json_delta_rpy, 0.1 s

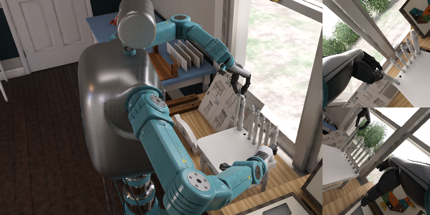R 416 -300 363, 34 25 -91, 73 54 42, 96, tips 15 -12 123, 21 106 124, 4 106 125. L 490 55 434, -1 0 -100, -99 11 1, 6, tips 15 -34 124, 25 -56 126, 6 -54 125. Base. Camera -70 -994 1216, 16 79 -59, 97 -25 -7

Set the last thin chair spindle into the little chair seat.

{"left": {"position": {"x": 7.4, "y": -4.6, "z": -3.7}, "grip": 0.00}}
